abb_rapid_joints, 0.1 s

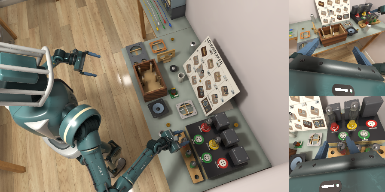R joints -51 44 34 117 15 -35 -132, 338 -562 176, 73 -39 -56, -46 -89 1, 56. L joints 7 34 -18 139 -126 65 -23, 385 71 304, 48 -74 -47, -88 -43 -21, 110. Torso joints 480. Base. Camera 8 -662 1351, 32 32 -89, 58 -81 -9
T_ROB_R: MoveAbsJ [-51.3,43.9,34.4,117.5,14.9,-34.8,-132.0], vmax, fine, tool0;
T_ROB_R: g_MoveTo 56.0;
T_ROB_L: MoveAbsJ [7.2,33.8,-17.8,138.8,-125.6,65.1,-23.3], vmax, fine, tool0;
T_ROB_L: g_MoveTo 110.0;
Set_torso [480.0];
Set_base [0.0,0.0,0.0];

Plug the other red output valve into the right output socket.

T_ROB_R: MoveAbsJ [-51.3,35.8,31.8,117.9,8.1,-31.9,-131.4], vmax, fine, tool0;
Set_base [0.1,0.0,0.0];
